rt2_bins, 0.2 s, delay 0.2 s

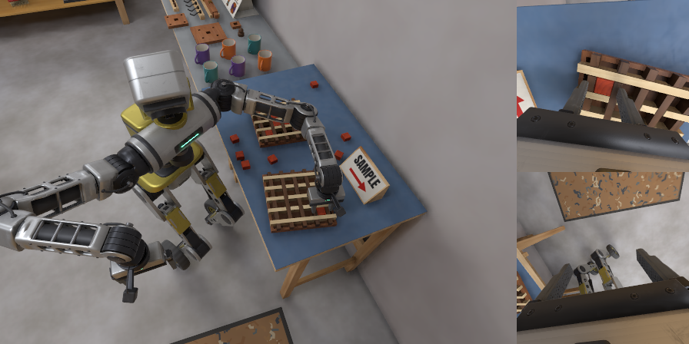R 314 -345 192, 0 0 -100, -50 -86 0, 110. L 543 182 55, 7 6 -100, -69 -72 -9, 50. Base. Camera 649 -352 983, -33 45 -83, 78 63 3

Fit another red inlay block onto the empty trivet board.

0 128 128 128 128 128 128 0 110 154 139 128 130 131 139 128 128 128
